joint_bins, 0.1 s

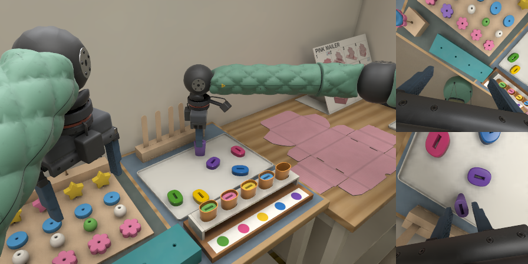R joints 76 42 -77 75 -101 90 3, 943 -350 66, -1 0 -100, -48 88 0, 40. L joints 93 34 -83 90 92 -99 56, 858 124 273, 0 0 -100, 0 -100 0, 110. Torso joints 692. Camera 519 323 601, 45 -71 -54, -85 -53 -1

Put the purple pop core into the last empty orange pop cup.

128 128 128 129 128 127 128 48 128 128 128 128 128 128 128 255 128
